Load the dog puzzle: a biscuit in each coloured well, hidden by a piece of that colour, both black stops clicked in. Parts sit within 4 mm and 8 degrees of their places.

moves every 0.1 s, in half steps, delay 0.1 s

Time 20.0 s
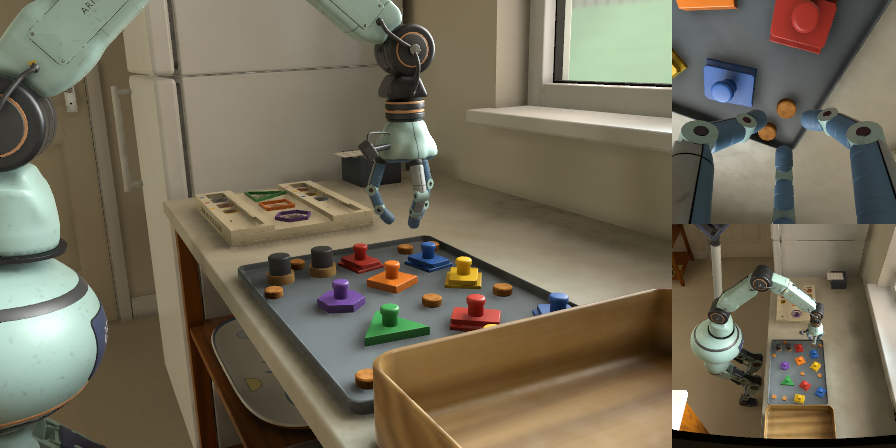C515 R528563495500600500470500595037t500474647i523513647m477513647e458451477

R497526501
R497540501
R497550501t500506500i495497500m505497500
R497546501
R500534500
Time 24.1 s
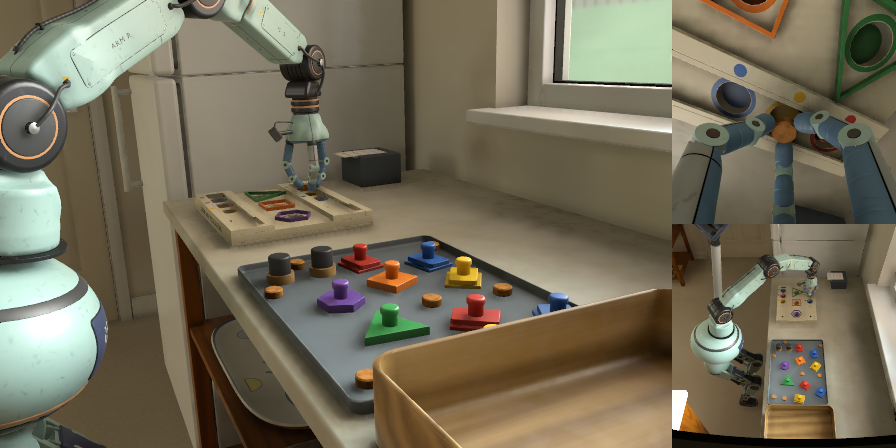C515 R484568593500600500470500595022t500482647i517510647m483510647e443472524

hold
R499500497
Rt500501499i498500499m501499499
Rt500501500i499500500m501500500
Rt500499500i501500500m499501500
Rt500497500i503501500m497502500
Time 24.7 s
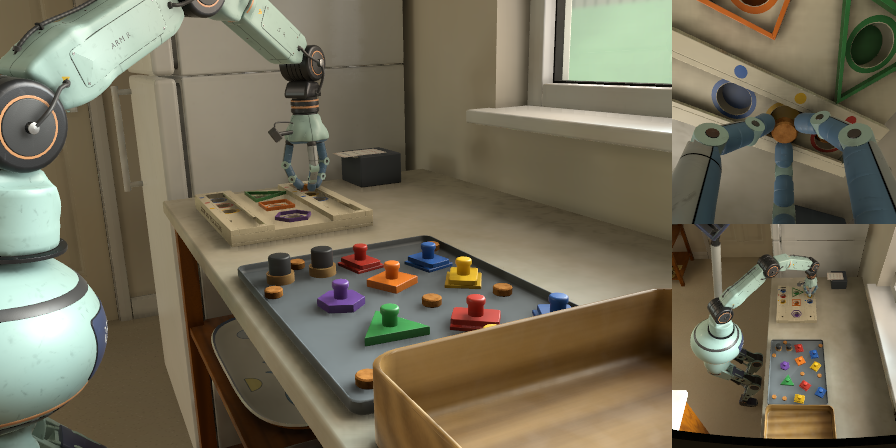C515 R484568593500600500470500595023t500481647i517510647m483510647e443472524

Rt500494500i505502500m495503500
Rt500492500i506503500m494503500
Rt500494500i504502500m496502500
Rt500497500
hold
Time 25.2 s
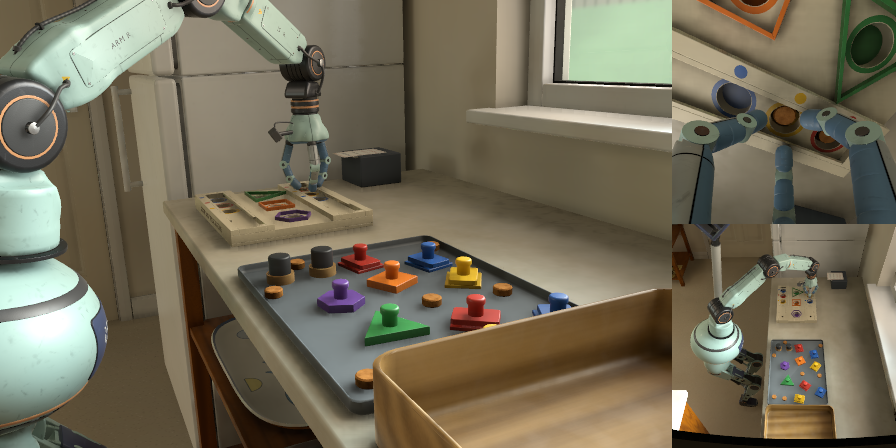C515 R484568593500600500470500595037t500473647i523513647m477513647e443472524

hold
R498498504508500501500
R497498507519500506500
R494498508528500511500
R493498510534500511500
R494498513539500511500
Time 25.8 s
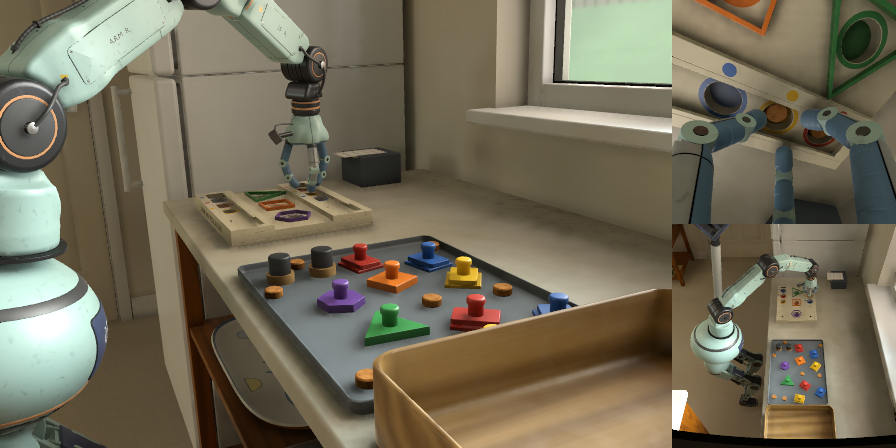C515 R483568595495599516470484594037t500473647i523513647m477513647e444466519

R493498515538500513500
R495502511529500509500
R499508506519500506500
R500510500509500504500
R502512495
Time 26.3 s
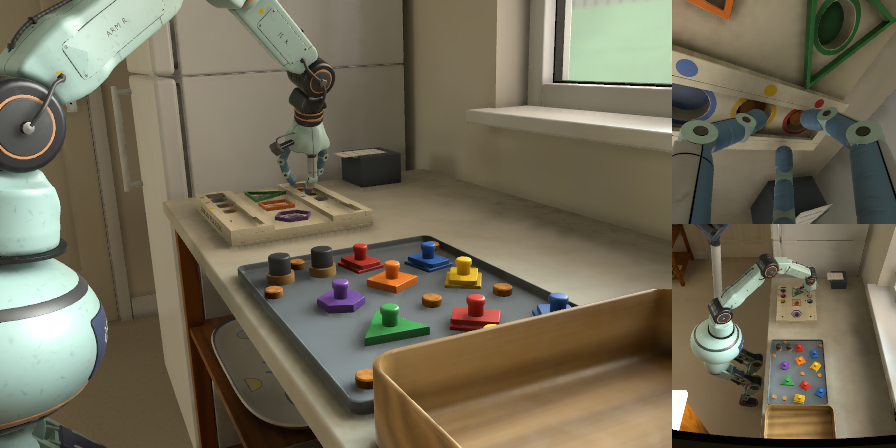C515 R482568598487591540472458586037t500473647i523513647m477513647e447464514

R503508497
R505502504
R502498510500500500500
R500492511
R499486506
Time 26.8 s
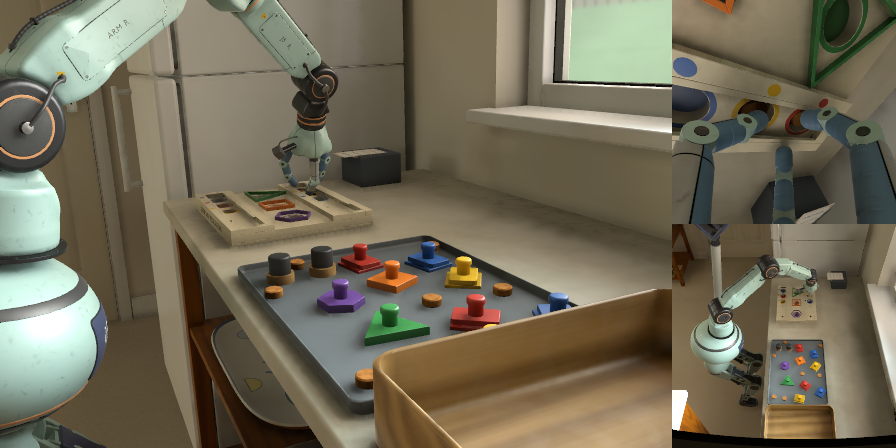C515 R483569599487590541473457586037t500474647i523513647m477513647e447465515

R499482502
R500482500
R500484500
R500490500
hold
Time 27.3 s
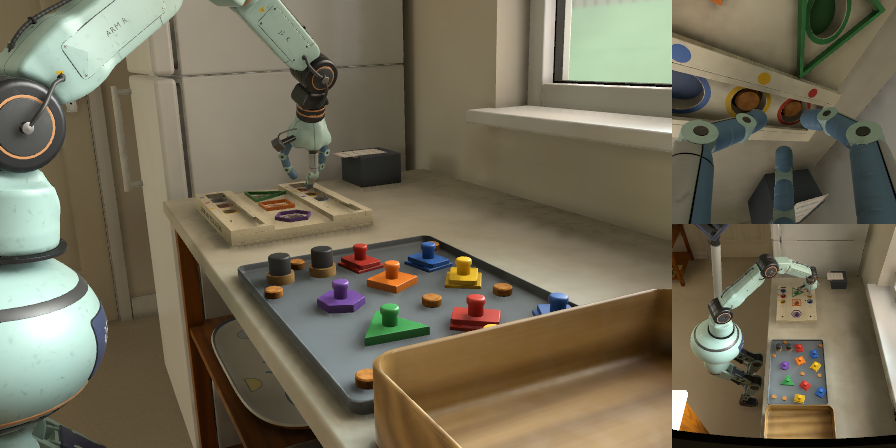C515 R482564600487590541472457586037t500473647i523513647m477513647e446463514

hold
hold
R499490502496500498500
R501478498493500497500
R506468483486500496500
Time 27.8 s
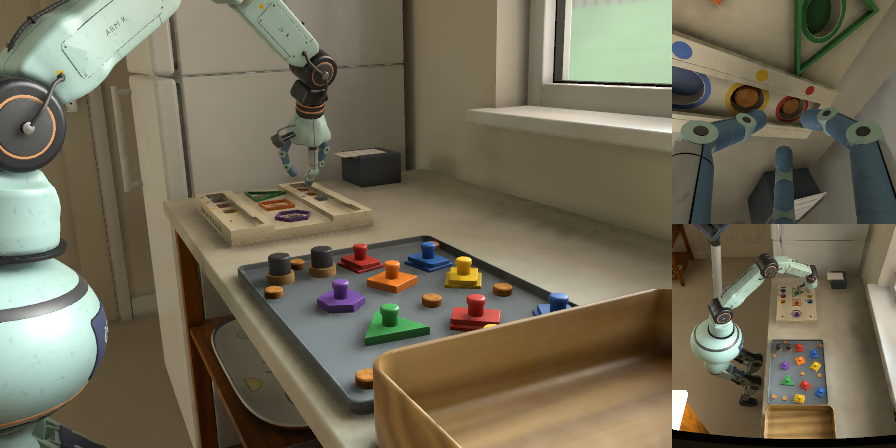C515 R483562599488591539472460587037t500473647i523513647m477513647e446462514

R510466463482502496500
R518476436484504497500
R525488410490504498500
R530494399492504499500
R528498399491504500500
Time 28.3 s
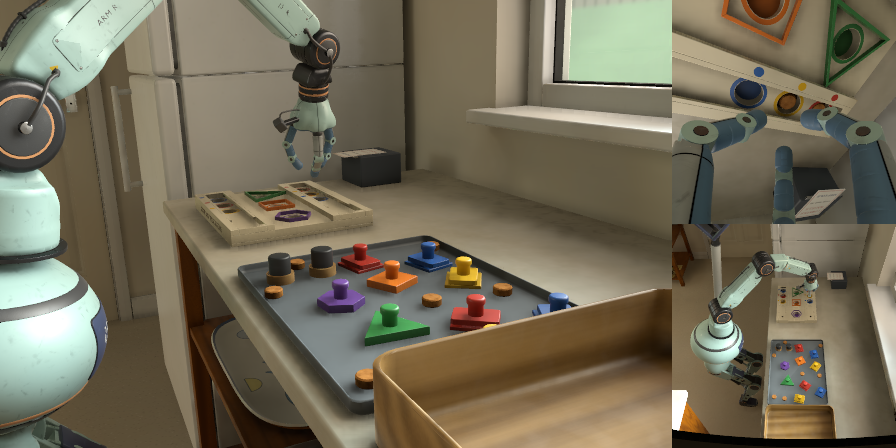C515 R488557580492596528474471592037t500473647i523513647m477513647e445454505

R528500399491504500500
R528502399492504499500
R528500399492504499500
R529500397492504499500
R530500399494504499500
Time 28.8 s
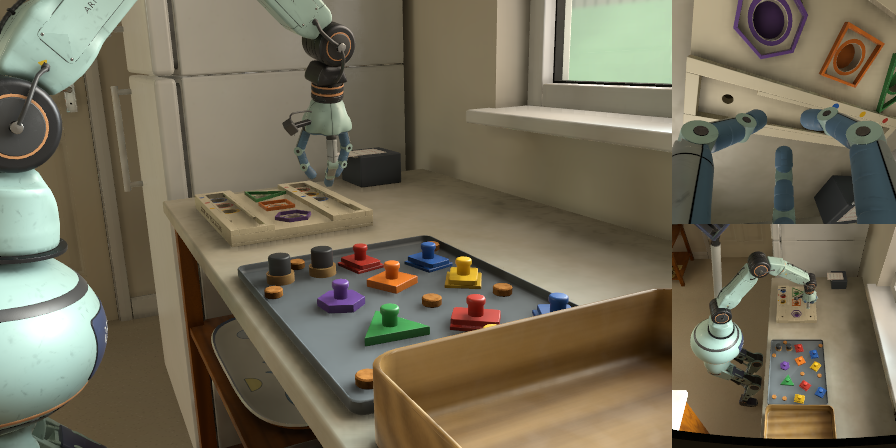C515 R496557552493597522477477595037t500473647i523513647m477513647e445447493

R529500401494504499500
R528500399491506500500
R529502397491506500500
R530500399492504499500
R530500399492504499500
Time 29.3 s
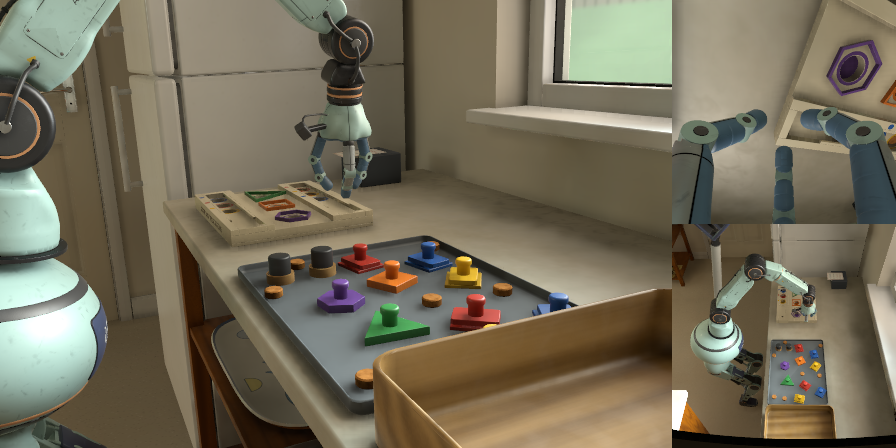C515 R505557525495598517482483597037t500473647i523513647m477513647e446443483

R528500399492504499500
R529500397492504499500
R528502399492504499500
R527502400492506499500
R529500401492506499500
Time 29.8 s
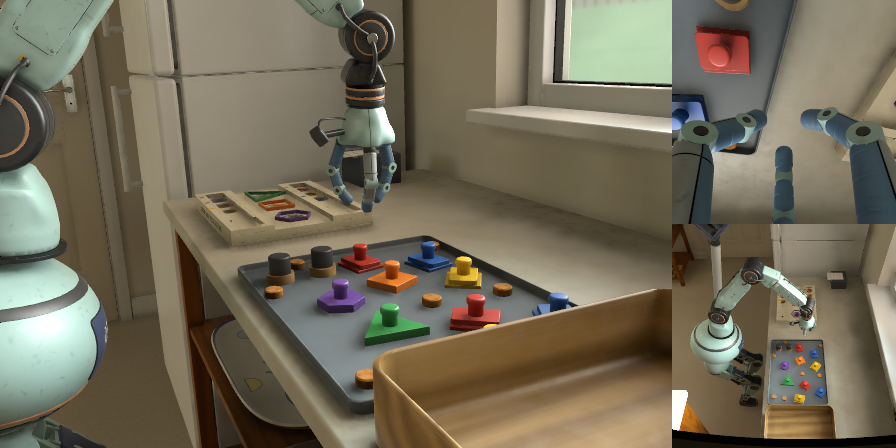C515 R513557497497599511486489598037t500473647i523513647m477513647e448442474

R529500401492504499500
R530502399493504497500
R530500399493504497500
R528500399492506499500
R527502400492506499500
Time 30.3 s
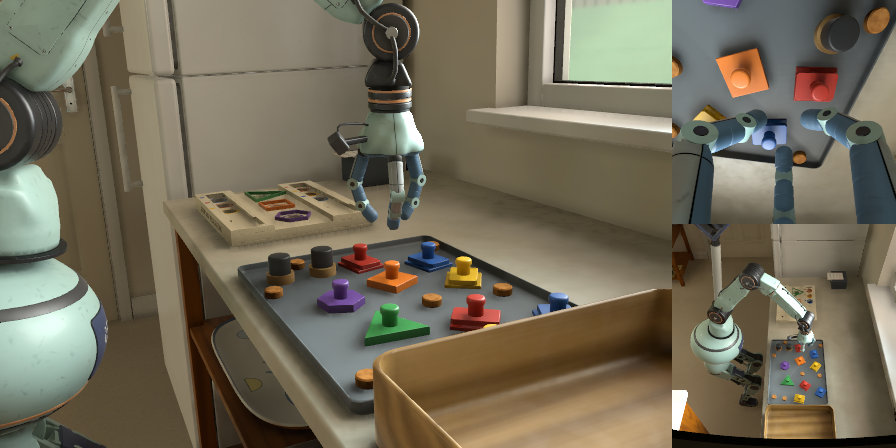C515 R521557469499600505490495599037t500473647i523513647m477513647e452444465

R530508399493504497500
R528514403495504498500
R525520415496504498500
R520522430496504498500
R512518453
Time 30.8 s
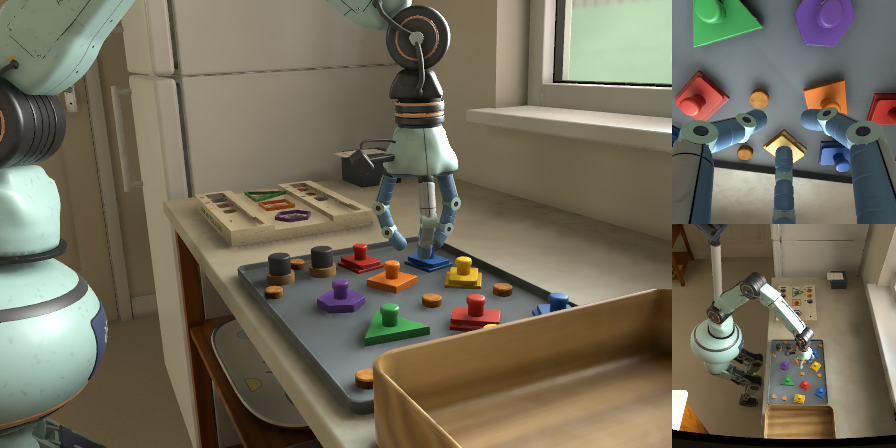C515 R528561444500600501494499600037t500473647i523513647m477513647e458449456

R508514473498502499500
R503508488
hold
hold
hold
